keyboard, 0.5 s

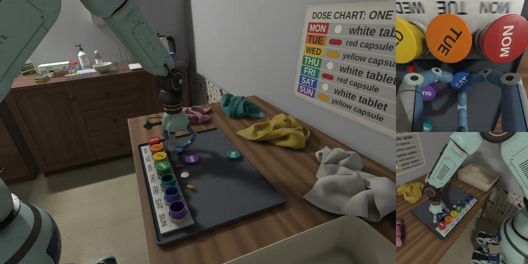R -95 426 658, 0 100 0, 19 0 98, 37, tips 0 -27 133, 22 13 133, -23 14 133. Camera 1220, -3 48 88, 100 6 0

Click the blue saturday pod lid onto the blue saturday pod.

> r11 x15 thumb 0 -1 -1 index 0 0 -2 middle 0 0 -2
